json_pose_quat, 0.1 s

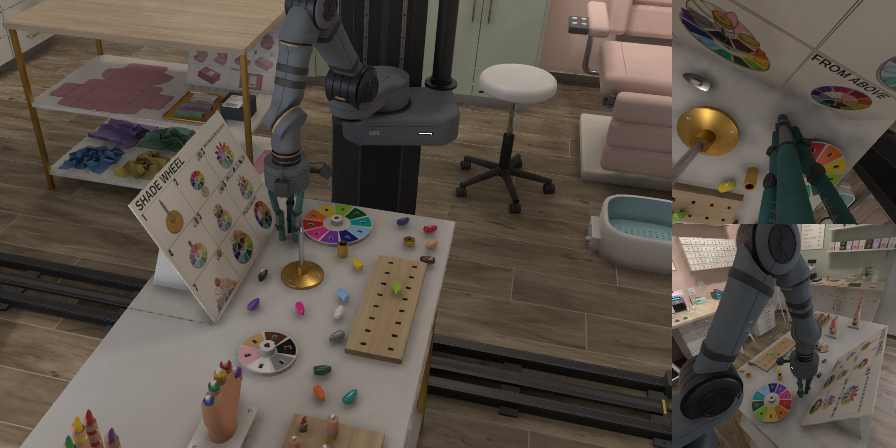R 421 -230 28, 0 0 -100, -61 -79 0, 19. Base. Camera 1769 -139 985, -82 1 -57, 1 100 1
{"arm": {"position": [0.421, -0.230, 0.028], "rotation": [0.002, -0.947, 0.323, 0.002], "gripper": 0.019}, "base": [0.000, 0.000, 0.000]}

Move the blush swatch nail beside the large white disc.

{"arm": {"position": [0.422, -0.230, 0.026], "gripper": 0.000}}
